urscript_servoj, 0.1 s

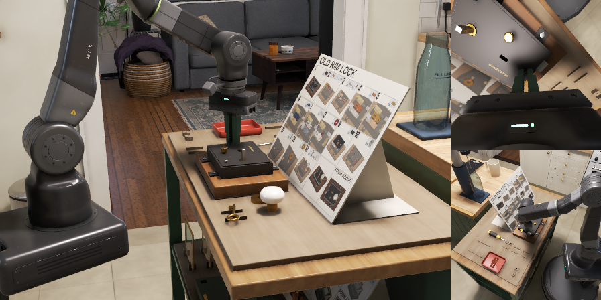R joints 11 25 95 0 60 150, 465 -143 85, 0 0 -100, -33 94 0, 7. Torso joints 365. Base. Camera -429 -1302 542, 57 76 -31, 80 -61 -2
servoj([0.1860, 0.4433, 1.6619, -0.0037, 1.0391, 2.6189])
rq_move(238)
set_torso([0.365])
set_base([0.000, 0.000, 0.0000])

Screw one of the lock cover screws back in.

servoj([0.1855, 0.4426, 1.6616, -0.0030, 1.0414, 2.7150])
rq_move(203)
set_base([0.000, 0.000, -0.0002])
